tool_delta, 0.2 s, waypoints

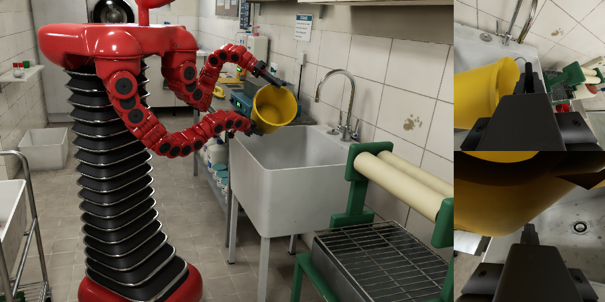R 187 557 1709, 61 47 64, 32 59 -74, 0. L 250 305 1664, 82 53 -21, 14 -55 -82, 15. Camera 1448, 1 36 93, 100 -4 0

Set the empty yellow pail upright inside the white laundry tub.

R517539479480495491500 L508486493496500491485
